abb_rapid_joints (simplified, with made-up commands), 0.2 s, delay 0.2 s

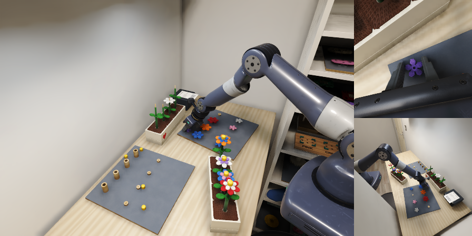R joints 2 75 61 11 14 -16, 731 -14 24, 51 3 -86, 6 -100 0, 38. Torso joints 580. Base. Camera 86 654 733, 60 -56 -57, -68 -73 -1
MoveAbsJ [2.1,75.0,60.7,11.5,14.2,-15.8], v10, fine, tool0;
g_MoveTo 38.0;
Set_torso [580.0];
Set_base [0.0,0.0,0.0];

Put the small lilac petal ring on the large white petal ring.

MoveAbsJ [2.1,73.1,61.7,10.6,15.0,-14.9], v40, fine, tool0;
g_MoveTo 27.5;
